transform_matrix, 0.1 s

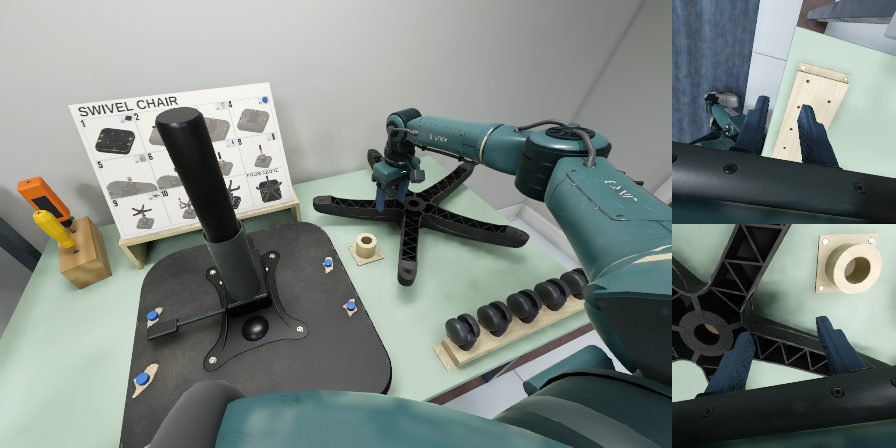R 582 -383 123, 1 0 -100, -18 98 0, 62. L 198 473 160, 0 0 -100, 100 0 0, 30. Base. Head -22 44. Camera 106 -30 590, 67 -28 -69, -38 -92 0
right matrix: -0.984 -0.177 0.005 0.582 -0.177 0.984 0.002 -0.383 -0.005 0.001 -1.000 0.123; gripper: 0.062
left matrix: 0.000 1.000 0.001 0.198 1.000 0.000 -0.001 0.473 -0.001 0.001 -1.000 0.160; gripper: 0.030
base: 0.000 0.000 0.000
head: -0.391 0.763

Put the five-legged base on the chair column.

right matrix: -0.984 -0.177 0.006 0.582 -0.177 0.984 0.003 -0.384 -0.006 0.002 -1.000 0.123
left matrix: 0.000 1.000 0.002 0.197 1.000 0.000 0.001 0.473 0.001 0.002 -1.000 0.160
base: -0.008 -0.028 0.024
head: -0.389 0.764
